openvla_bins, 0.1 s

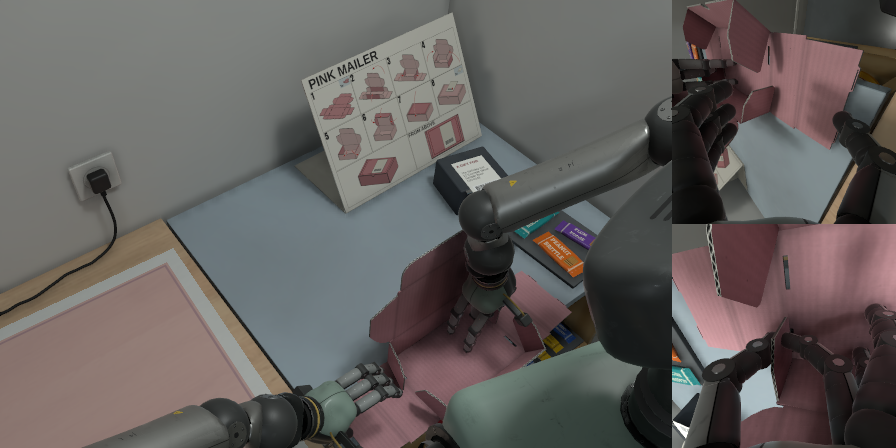R 287 160 1233, 21 51 83, -78 60 -17, 0, tips 0 -11 145, 23 79 144, 0 4 145, -23 78 145. L 47 293 1064, 58 13 80, -55 79 27, 95, tips 0 58 145, 23 -55 147, 0 -55 147, -23 -56 147. Base. Camera 1059, 0 -67 -74

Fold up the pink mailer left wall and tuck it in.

128 128 128 128 128 128 0 128 128 128 128 128 128 128 128 128 128 128 128 134 136 123 124 123 132 190 128 128 128 128 128 128 128 128 128 128 128 128 128 128 128
